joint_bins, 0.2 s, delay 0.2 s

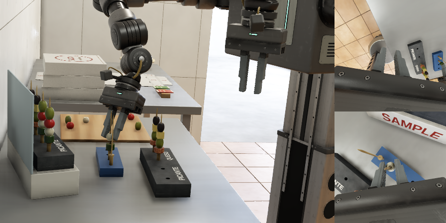R joints 88 23 -116 110 -45 -34 -43, 538 -95 94, 43 25 -87, 50 -87 0, 21. L joints 132 43 -127 129 -66 19 -154, 421 300 299, 0 0 -100, 57 -82 0, 20. Torso joints 841. Camera 1108 1099 490, -51 -83 -24, -86 51 7

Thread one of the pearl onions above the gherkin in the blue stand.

128 128 128 128 128 128 128 73 128 128 128 128 128 128 128 47 128
